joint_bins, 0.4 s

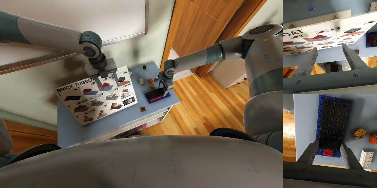R joints 86 37 -123 111 72 -59 -26, 509 -202 43, 1 0 -100, 96 28 0, 62. L joints 103 36 -113 127 89 -72 107, 465 148 232, 0 0 -100, 30 -95 0, 77. Torso joints 775. Base. Head -5 61. Camera 119 -6 722, 49 -4 -87, -9 -100 0

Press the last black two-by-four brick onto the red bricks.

129 128 128 130 127 126 130 154 147 144 134 109 154 113 118 112 130 128 128 128 128 128
